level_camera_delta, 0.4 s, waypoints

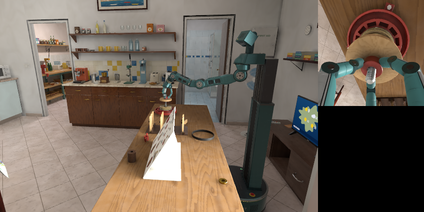R 65 462 1942, -15 99 -2, 62 8 -78, 33, tips 0 -24 151, 22 13 151, -22 13 151. Base. Camera 635, 0 28 96, 100 0 0

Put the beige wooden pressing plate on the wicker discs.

R500556500500500500485t500524488i469481480m530484482 B500500500
